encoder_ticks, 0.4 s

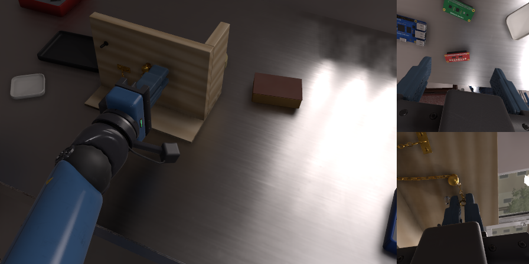R joints -28 11 61 -127 -29 41, 652 -13 105, 100 9 0, 0 0 100, 11. L joints 21 20 93 0 -114 -21, 515 383 132, 0 0 -100, 0 -100 0, 94. Torso joints 775. Base. Camera 224 -294 532, 61 28 -74, 47 -88 5
1733,2171,2742,603,1719,2513,11,2287,2279,3111,2048,754,1809,94,775,0,0,2048

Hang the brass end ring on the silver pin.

1727,2186,2673,541,1679,2588,8,2287,2279,3111,2048,754,1809,94,775,0,0,2048
